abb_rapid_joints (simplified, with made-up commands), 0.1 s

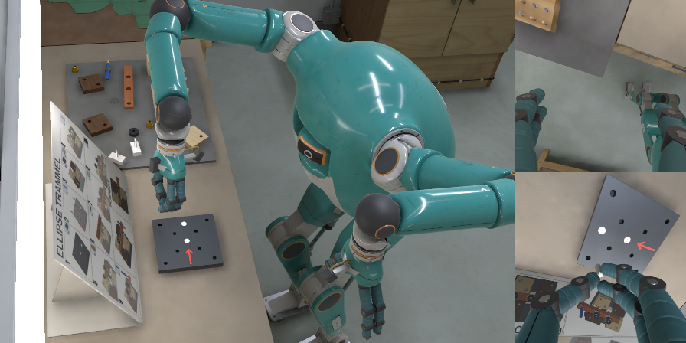R joints 130 47 -88 95 100 -70 -22, 532 17 93, 15 18 -97, -16 97 16, 0, tips 0 -9 145, 12 9 147, -12 3 145. L joints 68 132 -30 106 -53 95 -77, 353 463 237, 0 0 -100, 0 -100 0, 126, tips 0 75 145, 12 -74 147, -12 -74 147. Torso joints 375. Base. Camera 929 986 1339, -37 -57 -73, -89 46 9
T_ROB_R: MoveAbsJ [129.5,46.6,-88.1,95.5,100.3,-70.0,-22.4], v10, fine, tool0;
T_ROB_R: g_MoveTo 0.0;
T_ROB_R: Set_thumb [0.0,-9.0,144.8];
T_ROB_R: Set_index [11.5,8.6,147.0];
T_ROB_R: Set_middle [-11.5,3.2,145.4];
T_ROB_L: MoveAbsJ [68.1,132.3,-30.0,106.4,-52.9,95.1,-77.5], v10, fine, tool0;
T_ROB_L: g_MoveTo 126.1;
T_ROB_L: Set_thumb [0.0,75.1,145.5];
T_ROB_L: Set_index [11.5,-74.0,146.6];
T_ROB_L: Set_middle [-11.5,-74.0,146.5];
Set_torso [374.6];
Set_base [0.0,0.0,0.0];

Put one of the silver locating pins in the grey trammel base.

T_ROB_R: MoveAbsJ [129.6,37.7,-87.4,84.1,101.2,-70.8,-24.8], v500, fine, tool0;
T_ROB_R: Set_thumb [0.0,-5.9,143.4];
T_ROB_R: Set_index [11.5,3.1,144.9];
T_ROB_R: Set_middle [-11.5,3.0,145.4];
T_ROB_L: MoveAbsJ [68.1,132.3,-30.1,106.4,-52.9,94.9,-77.5], v20, fine, tool0;
Set_torso [375.7];
Set_base [-0.1,-0.1,0.0];
